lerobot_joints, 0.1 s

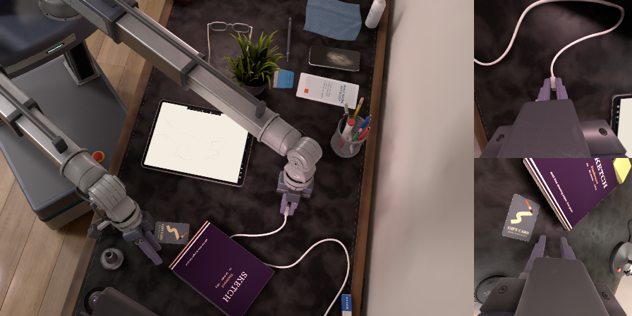R joints -15 102 136 0 -61 -55, 779 26 40, 47 13 -87, 84 -37 40, 30. L joints 17 203 201 11 -84 -62, 857 367 15, 15 -15 -98, -71 -71 0, 11. Torso joints 499. Camera 1117 -27 1274, -33 26 -91, 55 83 4
{"right_j1.pos": -15.0, "right_j2.pos": 102.4, "right_j3.pos": 136.3, "right_j4.pos": 0.1, "right_j5.pos": -60.9, "right_j6.pos": -55.1, "right_grip.pos": 37, "left_j1.pos": 16.7, "left_j2.pos": 203.4, "left_j3.pos": 201.2, "left_j4.pos": 10.7, "left_j5.pos": -84.3, "left_j6.pos": -62.4, "left_grip.pos": 14, "t1.pos": 499.1}

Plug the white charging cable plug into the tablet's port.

{"right_j1.pos": -15.0, "right_j2.pos": 102.5, "right_j3.pos": 136.4, "right_j4.pos": 0.1, "right_j5.pos": -60.9, "right_j6.pos": -55.1, "right_grip.pos": 37, "left_j1.pos": 16.7, "left_j2.pos": 203.4, "left_j3.pos": 201.3, "left_j4.pos": 10.6, "left_j5.pos": -84.3, "left_j6.pos": -62.4, "left_grip.pos": 0, "t1.pos": 499.1}
